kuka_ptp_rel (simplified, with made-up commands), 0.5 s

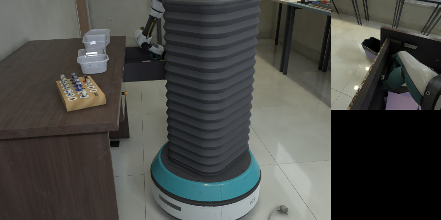R joints -37 36 45 48 -64 -162, -275 -584 596, -33 -37 -87, -75 67 0, 35, tips 16 11 124, 16 79 125, 6 43 74, -10 40 66, -22 39 60. Torso joints 343. Base. Camera 1106 797 1141, -65 -63 -42, -68 73 -3

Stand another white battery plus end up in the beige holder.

PTP_REL {A1 -0.04, A2 0.00, A3 0.07, A4 0.00, A5 -0.01, A6 0.05}
GRIP(16.0)
SET_thumb({thumb_x 1.1, thumb_y 13.5, thumb_z -1.0})
SET_index({index_x 1.3, index_y -13.2, index_z -1.9})
SET_middle({middle_x 1.0, middle_y 0.0, middle_z -5.5})
SET_ring({ring_x 0.1, ring_y -0.1, ring_z -5.8})
SET_little({little_x 1.4, little_y 0.6, little_z -4.3})
